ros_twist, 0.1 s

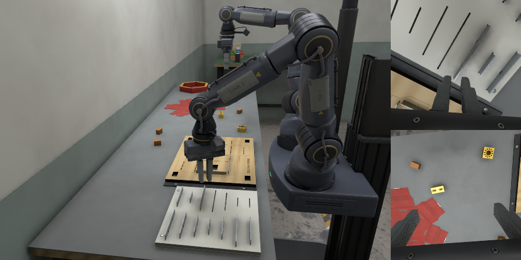R 373 -361 276, 0 0 -100, 0 100 0, 110. L 393 301 50, 0 0 -100, 90 44 0, 14. Base. Camera 282 1065 512, 16 -91 -37, -99 -17 -3

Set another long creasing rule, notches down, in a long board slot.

right_twist: {linear: {x: 0.000, y: 0.000, z: 0.000}, angular: {x: 0.00, y: 0.00, z: 0.00}}
right_gripper: {position: 0.110}
left_twist: {linear: {x: 0.008, y: 0.072, z: 0.000}, angular: {x: -0.01, y: 0.02, z: -0.67}}
left_gripper: {position: 0.014}
cmd_vel: {linear: {x: 0.000, y: 0.000}, angular: {z: 0.00}}
